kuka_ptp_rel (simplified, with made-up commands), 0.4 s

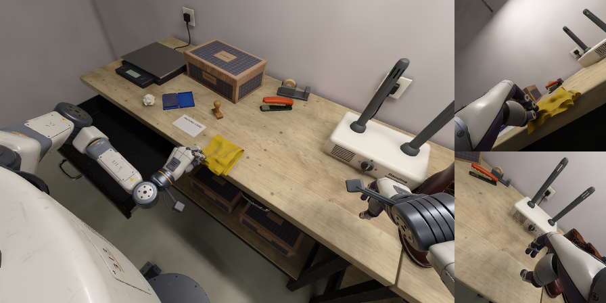R joints 117 71 -123 113 -115 48 -131, 566 -334 1032, 9 1 -100, 99 7 9, 34, tips 15 22 125, 24 71 125, 6 71 125, -10 40 66, -21 39 60. L joints 51 48 -108 125 -54 -91 108, 484 150 928, 83 0 -56, -56 0 -83, 0, tips 15 -38 125, 25 -47 125, 8 -49 127, -10 -43 56, -22 -42 51. Torso joints 721. Base. Camera 166 -186 1510, 52 37 -77, 61 -79 3

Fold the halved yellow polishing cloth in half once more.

R: GRIP(33.4)
L: PTP_REL {A1 0.12, A2 0.12, A3 0.16, A4 0.19, A5 0.18, A6 0.11, A7 -0.15}
L: SET_thumb({thumb_x 0.1, thumb_y 6.5, thumb_z 1.3})
L: SET_index({index_x 1.3, index_y -7.2, index_z 1.7})
L: SET_middle({middle_x -0.2, middle_y -6.4, middle_z 0.7})
L: SET_ring({ring_x 0.4, ring_y 0.5, ring_z 2.5})
L: SET_little({little_x -0.4, little_y 1.0, little_z 1.0})
